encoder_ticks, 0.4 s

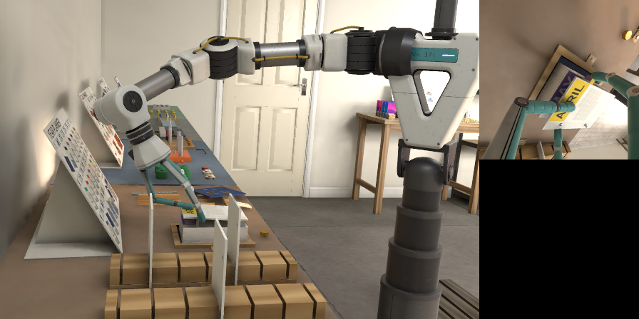R joints 86 56 -112 53 -58 90 35, 513 -408 853, -34 35 -88, -63 60 48, 97, tips 0 24 184, 62 34 201, -62 33 202. Torso joints 369. Base. Camera 1400 330 1222, -82 -54 -19, -56 82 6
3028,2684,778,2650,1388,3071,2447,97,0,24,184,62,34,201,-62,33,202,369,0,0,2048

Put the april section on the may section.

3012,2679,779,2642,1391,3059,2439,81,0,23,184,53,32,202,-53,32,203,369,0,0,2048
